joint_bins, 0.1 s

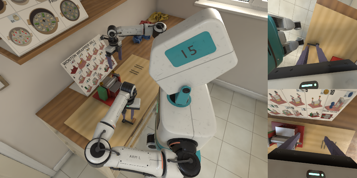R joints -43 116 41 83 -71 87 -145, 463 -478 1011, 1 0 -100, -41 -91 0, 112. L joints 99 6 -87 111 -81 91 18, 302 -42 976, 2 0 -100, 100 4 2, 34. Torso joints 353. Base. Camera 213 401 1773, 8 -64 -77, -99 -12 0

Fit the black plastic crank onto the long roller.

145 113 124 139 119 140 128 223 124 121 124 128 122 125 116 69 128 128 128 128
